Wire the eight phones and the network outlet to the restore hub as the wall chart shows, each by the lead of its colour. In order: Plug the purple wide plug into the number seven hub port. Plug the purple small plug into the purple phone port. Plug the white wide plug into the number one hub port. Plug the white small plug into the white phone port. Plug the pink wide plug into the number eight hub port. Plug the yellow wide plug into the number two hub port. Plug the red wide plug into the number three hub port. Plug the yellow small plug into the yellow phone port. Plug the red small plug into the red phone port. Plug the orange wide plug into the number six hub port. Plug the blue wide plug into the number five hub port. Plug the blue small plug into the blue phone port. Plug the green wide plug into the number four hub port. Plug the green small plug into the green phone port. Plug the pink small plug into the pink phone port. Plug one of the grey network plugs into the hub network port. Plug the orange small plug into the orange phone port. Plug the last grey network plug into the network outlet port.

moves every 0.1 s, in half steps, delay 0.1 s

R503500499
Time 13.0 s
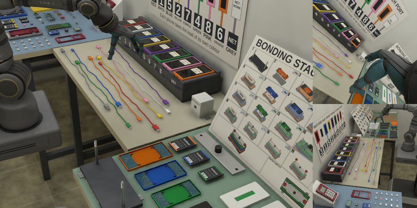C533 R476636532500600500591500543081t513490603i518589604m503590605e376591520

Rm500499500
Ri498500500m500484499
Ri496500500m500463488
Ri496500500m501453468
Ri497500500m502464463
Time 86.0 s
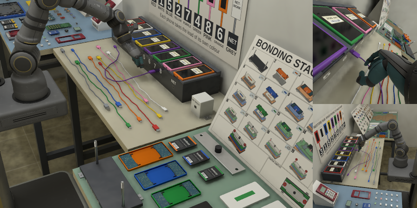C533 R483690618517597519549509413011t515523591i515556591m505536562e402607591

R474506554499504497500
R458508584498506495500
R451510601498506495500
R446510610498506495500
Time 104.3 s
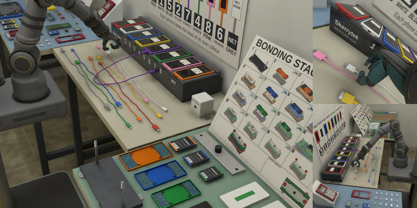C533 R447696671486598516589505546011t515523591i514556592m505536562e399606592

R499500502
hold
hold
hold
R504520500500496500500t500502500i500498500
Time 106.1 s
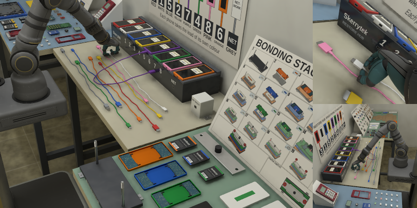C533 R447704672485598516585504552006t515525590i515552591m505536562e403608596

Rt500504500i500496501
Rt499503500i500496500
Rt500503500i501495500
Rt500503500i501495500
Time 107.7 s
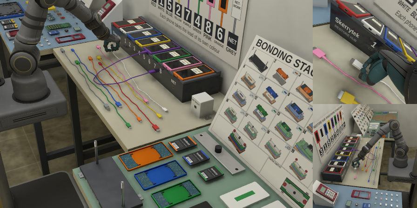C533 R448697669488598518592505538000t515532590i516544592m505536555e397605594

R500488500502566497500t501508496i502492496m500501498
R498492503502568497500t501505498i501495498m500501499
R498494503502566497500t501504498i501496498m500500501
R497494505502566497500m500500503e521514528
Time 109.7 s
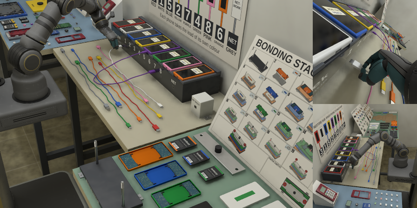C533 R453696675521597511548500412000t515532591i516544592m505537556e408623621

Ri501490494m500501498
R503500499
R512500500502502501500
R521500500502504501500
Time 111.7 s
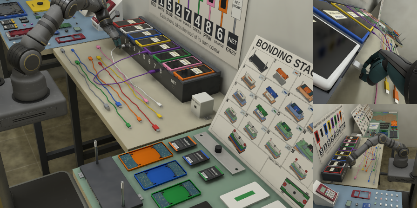C533 R457696677523597508540499408000t513533591i516544592m506538553e410629626

R519498511
hold
R513500505
R509500500
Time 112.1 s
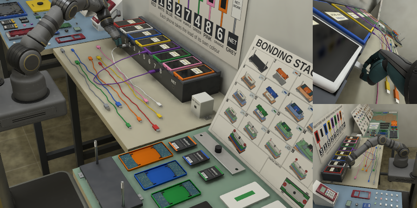C533 R457696678522597508539498408000t512534591i516545592m506538553e410630627

R506500497
R505500496
hold
hold
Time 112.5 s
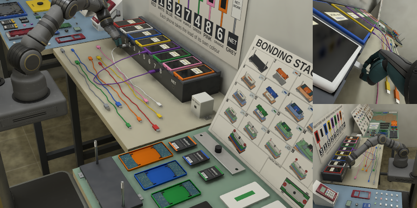C533 R457696677523597508539499408000t513533591i516545592m506538553e409628626

hold
R509500500507498504500
R512500502513498505500
R515500506518496508500
R517498510518498505500e515494481
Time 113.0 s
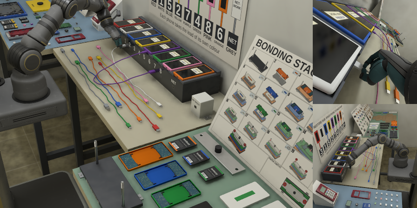C533 R457696678521597511540502408000t513533591i516545592m506538553e410628625

R521498512513498505500e513502489
R523500515e513510498
R523500515504498500500
R522500514
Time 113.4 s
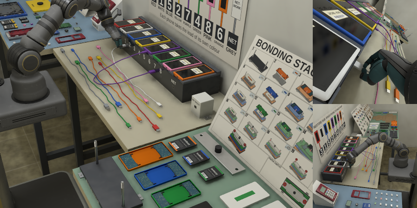C533 R457696678517597518540510409000t512534591i516545592m506538553e411627622

R517500507
R509500500
R506500497
R505500496
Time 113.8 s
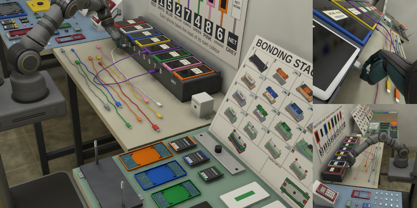C533 R457696678518597519541511409000t512534591i516545592m506538553e411626621

R505500496
hold
hold
hold
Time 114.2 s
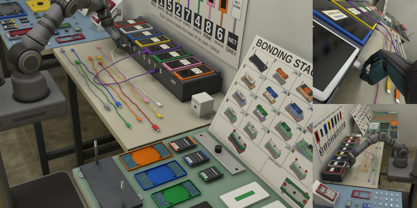C533 R457696678518596520541511409000t513534591i516545592m506538553e411625621

Rt505518486i504482486
R504500497t503507493i501493493m500499503
Rt502495500i499506499m500500505
Rt501490500i497511500m500498507
Rt499489501i494512500m500499506
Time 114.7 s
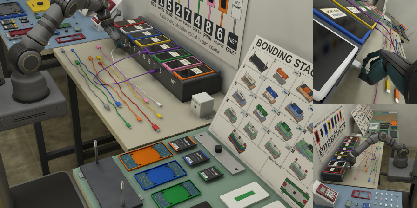C533 R457696677517597519541511409000t516532590i520546591m506537556e411625620

Rt499490500i496509500m500500504
Rt501493500i499503500
Rt500498500i500499500
Rt500502500
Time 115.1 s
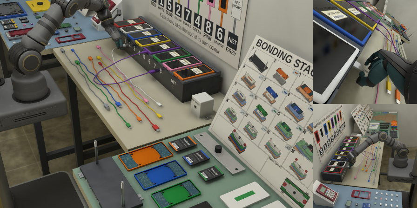C533 R458696677518596520541511409014t514521590i514557591m506537562e411625620

R499498497
R495492497
R488478493
R479466488
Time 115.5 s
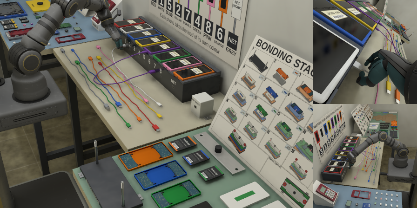C533 R457696677518596520541511409011t514522590i514556591m506537562e411624620

R471462482
R471470482
R482482488
hold
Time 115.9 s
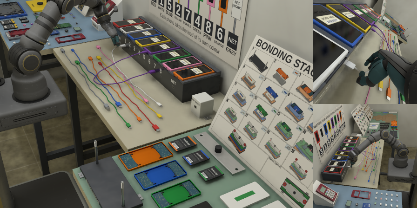C533 R453690675518596520541511410011t514523590i514556591m506537562e408620617

hold
hold
B500499500
B500490500
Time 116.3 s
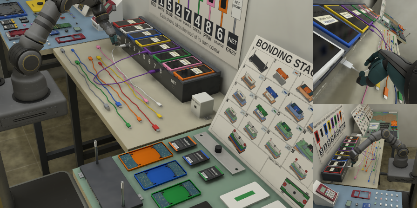C533 R452689674518596520541511409011t514523590i514556591m506537562e407619617

B501475500
B502462500
B502459499
B501468499
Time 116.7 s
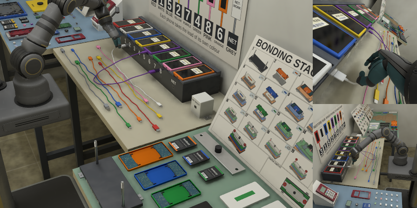C533 R458689665518596520541511409011t514523590i514556591m506537562e412619609

B500485500
hold
hold
hold
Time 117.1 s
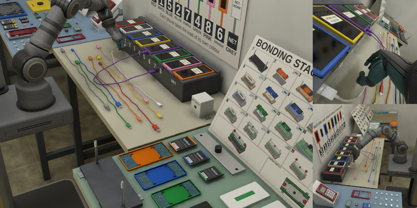C533 R461690660518596520541511409011t514523590i514556591m506537562e416619602

hold
hold
hold
R495488468500512500500
R491478433500524500500
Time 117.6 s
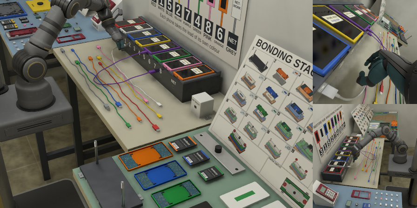C533 R461690660518596520541511409011t514523590i514556591m506537562e416619602

R496470397497540501500
R504470378497548501500
R522476370496554503500
R537482367496556503500
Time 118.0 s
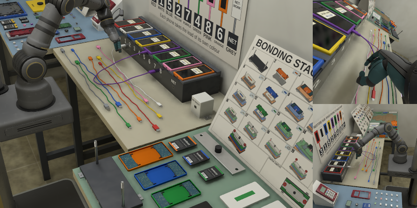C533 R460686646521596516523510403011t514523590i514556591m506537562e413613595

R552490369496558503500
R561496374496558503500
R567498375496556503500
R569500376497556501500e533508470
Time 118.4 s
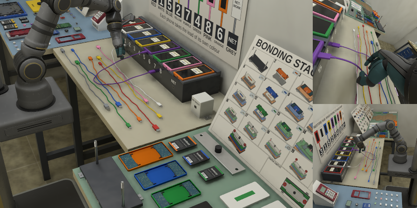C533 R469683621524597505486509401011t514523590i514556591m506537562e413610587

R567500375499556502500
R567500375499556502500
R568500378498556503500
R568502378496556503500
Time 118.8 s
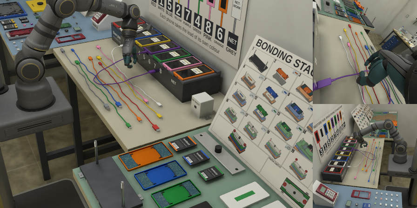C533 R481683600523597497454508411011t514523590i514556591m506537562e420613582

R570508379496554503500
R571520381499550502500
R570540390499544502500
R569556401499536502500e571574471
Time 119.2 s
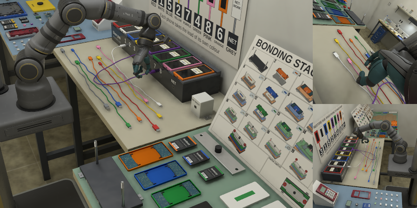C533 R493685579519598489429506430011t514523590i514556591m506537562e431621579

R558560425500526500500
R544554446500516500500
R525536471
R514520487
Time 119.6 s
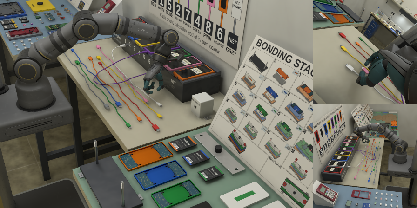C533 R501694567516598487419505441011t514523590i514556591m506537562e439630576

hold
hold
R500500500
hold
hold
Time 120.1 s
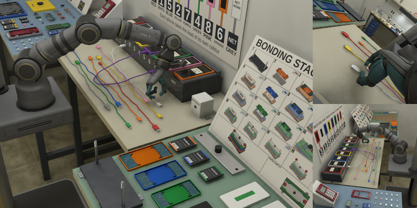C533 R503697565516598486419505442011t514523590i514556591m506537562e441633575

hold
hold
R499500502
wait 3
R497520501500502500500t500501500i500498500
R496538500500504500500i500498499
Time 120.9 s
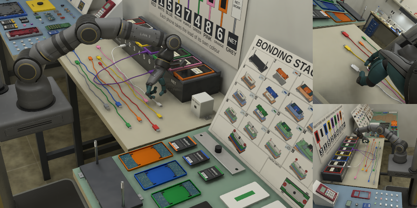C533 R503697566516598486419505442011t514523590i514556591m506537562e441633575

R497544501t501508497i502492496m500500498
R500534500t500501500i500499500m500500501
R500520500t501507498i501494498m500500499
R500512500t500498501i499503502m500500501
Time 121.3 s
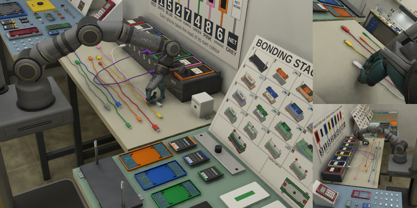C533 R503704566516598486418505443004t515527589i515551590m506537562e442635576

Rt500498501
Ri499504502
Ri499504502
Rt500498501i499504502
Ri499504502
Rt500501501i500500502
Rt500504501i500497502
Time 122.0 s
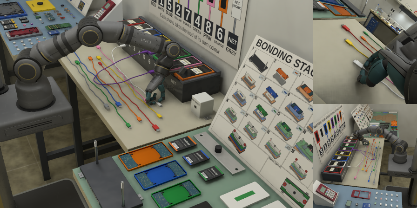C533 R503704566516598486418505443006t515526590i515552590m506537562e442635576

R500500500
Rt500504500i500496501
R502504501t500503500i501495500
Rt500503500i501495500
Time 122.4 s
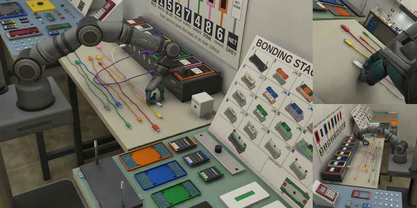C533 R502704566516598486418505443001t515530591i515549592m506537562e442635576

Rt500503500i501495500
Rt500503500i500498500
R501504498t500503498i500496498
Rt500504498m500500499
Ri501496498m500500498
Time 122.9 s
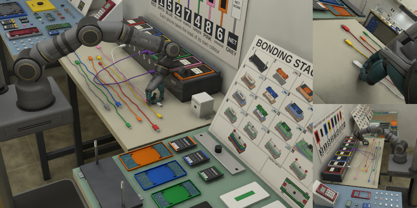C533 R503704566516598486418505443000t515532591i516545591m506537562e442635576

R501498498
R501492498
R498478499
R494464499t500504498m500500499
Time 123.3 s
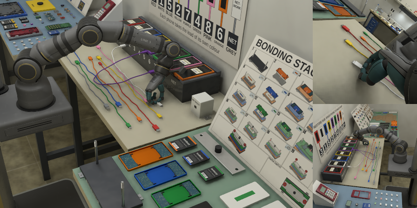C533 R503704566516598486418505443000t515532591i516545592m506537560e442635576

R489458499i500496498
R488458498m500500499
R492472498m500500499
hold
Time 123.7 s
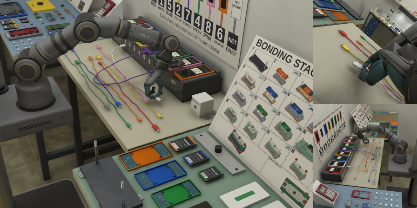C533 R501697566516598486418505443000t515532591i516545592m506537559e440631575

hold
R500498500
hold
B500501500
B500510500
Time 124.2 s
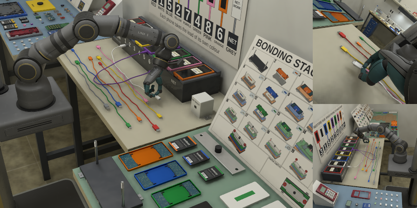C533 R501696565516598486418505443000t515532591i516545592m506537559e439630575

B499525500
B499540500
R497498505498500499500 B499546500
R499498502 B499542500
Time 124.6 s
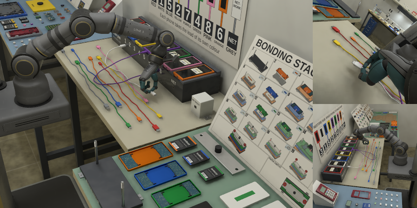C533 R495696575516598486418505443000t515532591i516545592m506537559e434630583

B499529500
hold
hold
R503502495
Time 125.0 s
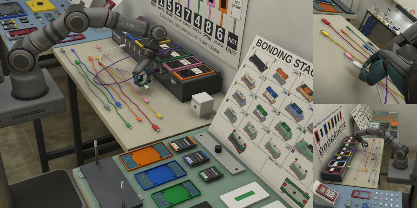C533 R490696584516598485418505443000t515532591i516545592m506537559e428630594

hold
hold
hold
hold
R493470517500492500500
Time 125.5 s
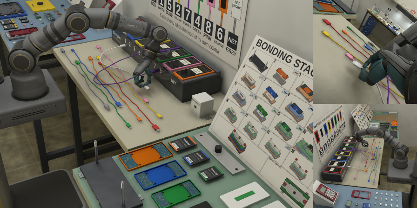C533 R490696584516598486418505443000t515532591i516545592m506537559e428630594

R482442536500480500500
R470414561500468500500
R462408577499460502500
R455418597499452502500
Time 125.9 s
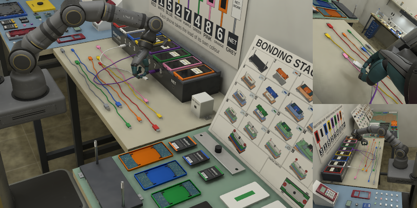C533 R486684592518598488427505431000t515532591i516545592m506537559e421622597

R449436609497448501500
R445460620497444501500
R442478625499444502500
R441492627499442502500i501496498
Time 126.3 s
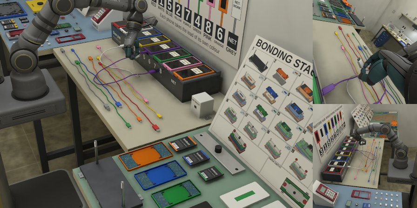C533 R478676609521598492449504414000t515532590i516544591m506537559e413615600

R441498627499442502500t501504498i501496498e465484522
R441500627497442501500t501504498i501496498
R443500626497442501500t501505498i501495498
R442500628500442500500t501506497i501495497
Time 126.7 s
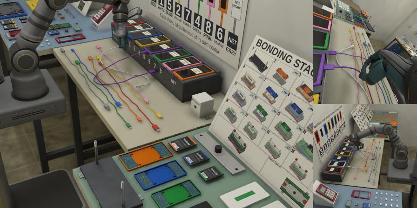C533 R468675631522598498481502402000t515533590i517542590m506537559e406612605

R442500628500442500500t501507497i501494497m500500499
R442498625500444500500t501508496i500494496
R442500625500444500500t501506497i500495497m500500497
R442504628500446500500t500501499i500499499
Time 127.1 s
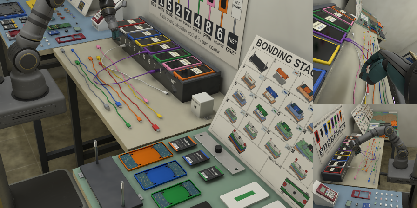C533 R456675656521598506519501402000t514534590i516542591m506537557e402612612

R443508626498448499500
R453520621500458500500i500500499
R467530608500468500500m500500501e513544560
R493536583
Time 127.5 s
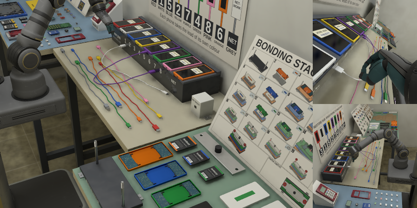C533 R448677675519598510543500410000t514533590i516543591m506537556e401615619

R513534555500490500500
R519522527
R515512510
hold
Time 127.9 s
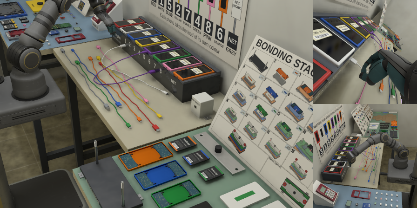C533 R449683685519598511548500412000t514533590i516543591m506537556e404623627

hold
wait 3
Ri501498500
R502498497
Ri500498500
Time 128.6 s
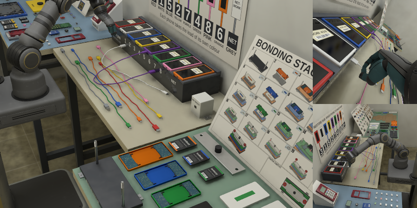C533 R450683685519598511548500412000t514533590i516543591m506537557e404623627

hold
Rt501502500i500498499
hold
hold
B500496500
